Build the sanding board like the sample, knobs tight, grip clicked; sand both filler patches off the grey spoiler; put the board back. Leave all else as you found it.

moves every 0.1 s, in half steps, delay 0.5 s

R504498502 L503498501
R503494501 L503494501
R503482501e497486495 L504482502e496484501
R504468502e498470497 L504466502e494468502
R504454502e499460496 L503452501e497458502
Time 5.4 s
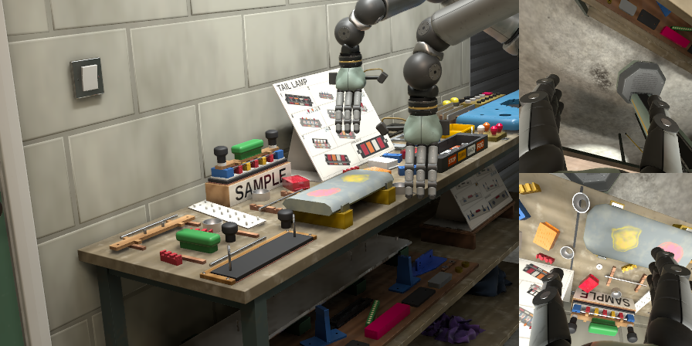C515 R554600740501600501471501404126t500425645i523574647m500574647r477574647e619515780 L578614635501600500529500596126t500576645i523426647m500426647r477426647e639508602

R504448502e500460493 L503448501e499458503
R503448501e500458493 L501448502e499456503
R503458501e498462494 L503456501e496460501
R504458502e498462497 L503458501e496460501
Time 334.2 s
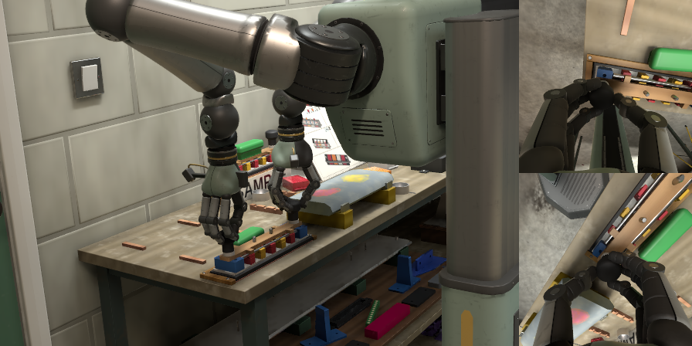C515 R511628660500600500401500490030t500480644i523513645m500528647r477509643e552528713 L475629615500600500558500581030t500519643i523486644m500471647r477491642e440513565

hold
hold
hold
Rt500525489m500473491 Lt500473487m500524493
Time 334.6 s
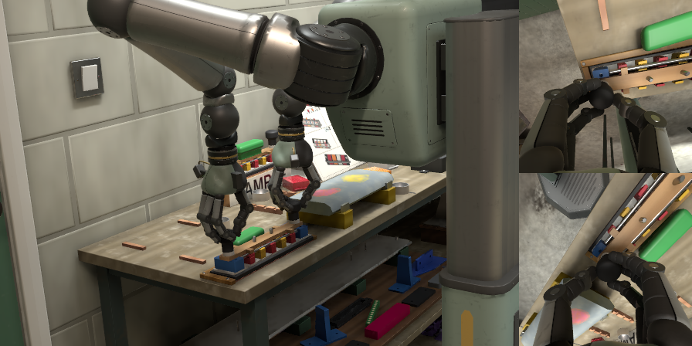C515 R511628660500600500401500490030t500480644i523513645m500528647r477508643e552528713 L475629615500600499577500563030t500518643i523485644m500470647r477492642e441512565

Rt500513496i500495498m500485496r500499499 Lt500487495i500505499m500514497r500502500
R502498499500502500500t500499500i500500501m500499500r500501500 Lt500501500i500500501m500501500r500499500
Ri500501500m500501500 Li500499500m500499500
Rr500501500 Lr500499500
Rt500500499i500501500m500501500r500501500 Lt500500499i500499500m500499500r500498500
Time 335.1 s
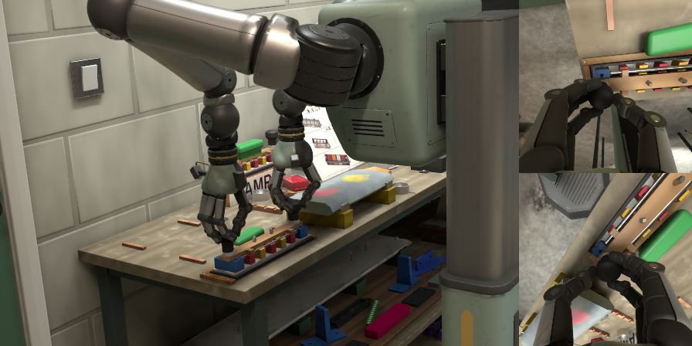C515 R511628660500600500401500489030t500480644i523513645m500528647r477508643e552528713 L475629615500600499575501566030t500518643i523485644m500470647r477491643e441513566

Rt500499500i500502500r500502500 L500500500500502500500t500501500i500498500m500499500r500497500
Rt500495500i500507500m500504500r500508501 Lt500505500i500493500m500495500r500491501
Rt500489500i500516500m500508499r500520502 L499496498500500500500t500512501i500484501m500491499r500479503
R501488497t500488501i500522501m500511499r500526503e497486495 L499484498t500513501i500479501r500473503
R501476497t500498501i500514502m500501499r500520503e498472494 L498472497i500483502m500496500r500471503
R501466497500498500500t500498501i500504501m500499500r500507502e505468497 L494466487500496500500i500494501m500501500r500488502
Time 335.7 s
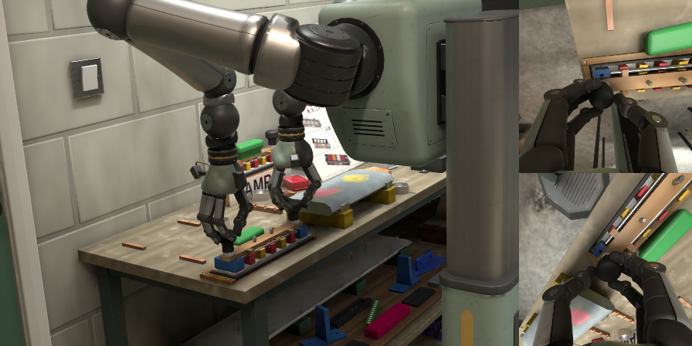C515 R511628660500600500400500490035t500478644i523515645m500531647r477510643e552528713 L475629615500600500575500566035t500521644i523484645m500468647r477490643e440513565

R502462496500496500500t500498500i500499501m500499500e506460494 L485462477500490500500i500501501r500500501
R501462497501492502500m500499500e502454489 L469466456500484500500m500503499r500506500
R496462498501488502500m500499500e503458491 L451472439502478499500m500503500r500505500
R493468497500484500500m500498500 L437482426502472499500m500503500e488508386
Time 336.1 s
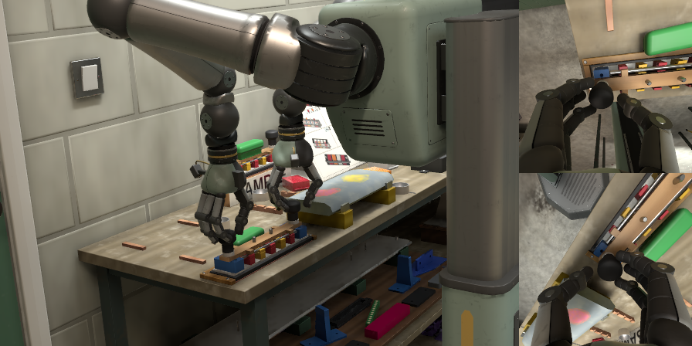C515 R511627660500600500400500490049t500470644i523528645m500537647r477525645e552527713 L475627615500600500575500566050t500529644i523472645m500461647r477475645e441512565

R492478495500478500500m500497500 L431488421500470500500m500503500e489528381
R491486497499474503500m500497500 L431490421500470500500m500503500
R492494498499472503500m500497500 L432490422500470500500
R493500500498472501500m500497500 L434488424498472501500
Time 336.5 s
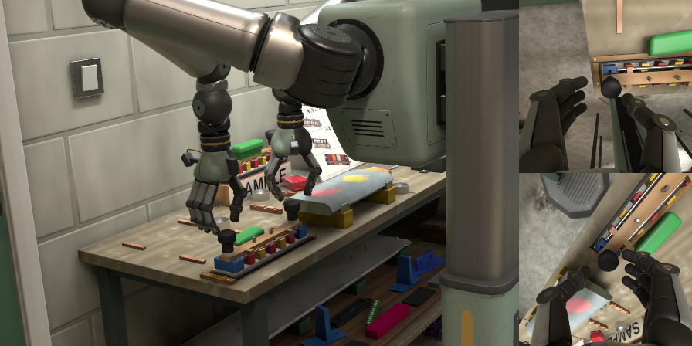C515 R510620660500600500401500487051t500468645i523533647m500537647r477532647e553518712 L471620610500600500571500571055t500534645i523466647m500462647r477465647e440507555

R493502500500472500500m500498500 L435488426498470501500
R492504498499472503500 L434488424500470500500
R492506498499470503500 L434490424500472500500e528526422
R492506498499470503500 L440490430500474500500e527520439
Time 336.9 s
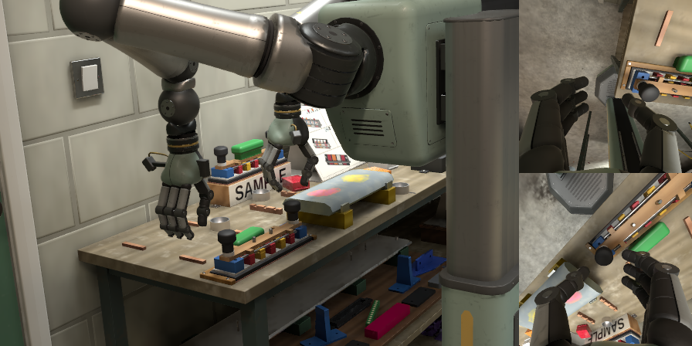C515 R508615659499600500404499472050t500467645i523532647m500535647r477532647e554513711 L456617594500600501554499584052t500534645i523467647m500465647r477467647e439511529

R492506498499470503500 L446490440498476501500
R493506500498472501500 L460492454498480501500
R491506501498472501500 L473494470498486501500
R490506499499470503500 L487496484
